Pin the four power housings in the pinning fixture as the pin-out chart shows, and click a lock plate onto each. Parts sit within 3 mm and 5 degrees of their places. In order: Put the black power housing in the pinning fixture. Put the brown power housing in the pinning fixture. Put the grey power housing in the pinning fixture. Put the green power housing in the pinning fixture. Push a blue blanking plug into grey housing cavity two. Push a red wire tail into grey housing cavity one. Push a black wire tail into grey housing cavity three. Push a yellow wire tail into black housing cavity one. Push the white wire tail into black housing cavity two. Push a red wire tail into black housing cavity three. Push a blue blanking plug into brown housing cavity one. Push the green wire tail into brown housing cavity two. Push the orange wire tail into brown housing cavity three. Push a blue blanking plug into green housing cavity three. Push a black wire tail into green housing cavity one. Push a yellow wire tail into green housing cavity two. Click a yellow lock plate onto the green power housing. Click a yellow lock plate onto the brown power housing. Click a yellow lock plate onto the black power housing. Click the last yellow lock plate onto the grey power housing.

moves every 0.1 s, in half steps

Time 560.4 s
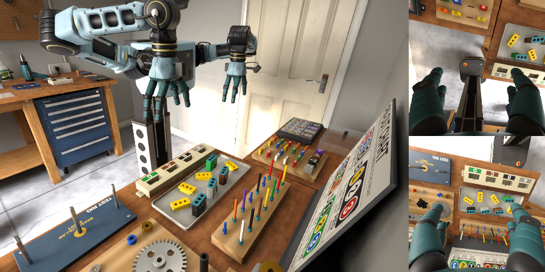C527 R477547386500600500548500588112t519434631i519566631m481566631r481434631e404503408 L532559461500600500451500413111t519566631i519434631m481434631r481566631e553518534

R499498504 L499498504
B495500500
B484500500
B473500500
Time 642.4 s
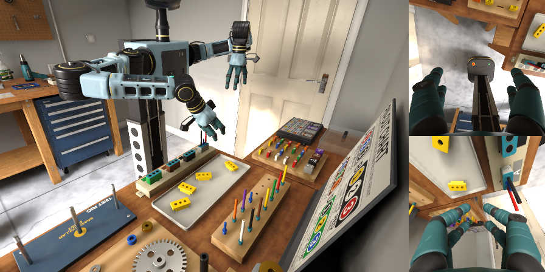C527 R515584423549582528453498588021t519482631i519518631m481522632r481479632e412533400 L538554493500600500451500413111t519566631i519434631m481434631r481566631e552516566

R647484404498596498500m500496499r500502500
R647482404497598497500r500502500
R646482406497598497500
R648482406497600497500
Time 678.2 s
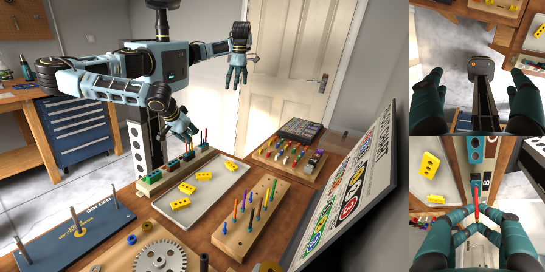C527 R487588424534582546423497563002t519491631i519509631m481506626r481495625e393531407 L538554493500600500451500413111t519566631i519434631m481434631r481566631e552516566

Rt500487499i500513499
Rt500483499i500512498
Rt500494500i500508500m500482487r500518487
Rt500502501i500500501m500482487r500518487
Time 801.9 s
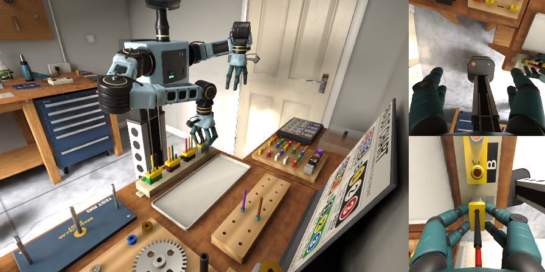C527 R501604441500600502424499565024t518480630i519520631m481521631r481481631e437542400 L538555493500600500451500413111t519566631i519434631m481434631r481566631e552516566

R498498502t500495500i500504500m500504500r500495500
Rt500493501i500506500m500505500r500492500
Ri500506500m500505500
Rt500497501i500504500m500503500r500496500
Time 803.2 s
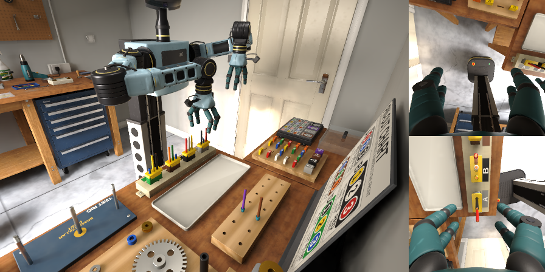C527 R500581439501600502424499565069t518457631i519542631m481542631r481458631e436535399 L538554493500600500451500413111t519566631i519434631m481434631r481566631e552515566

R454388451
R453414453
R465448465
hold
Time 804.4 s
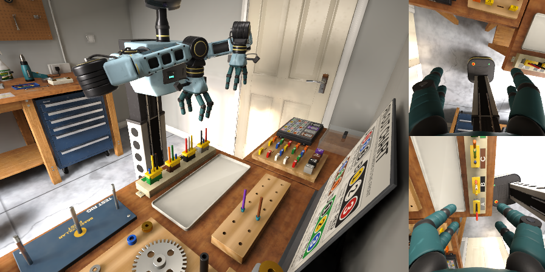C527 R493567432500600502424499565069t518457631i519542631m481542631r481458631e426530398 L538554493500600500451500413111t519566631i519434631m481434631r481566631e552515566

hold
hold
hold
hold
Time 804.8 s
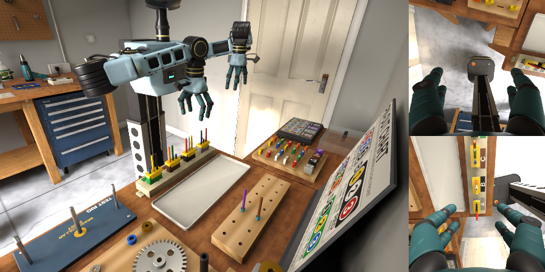C527 R493567432500600502424499565069t518457631i519542631m481542631r481458631e426530398 L538554493500600500451500413111t519566631i519434631m481434631r481566631e552515566

done
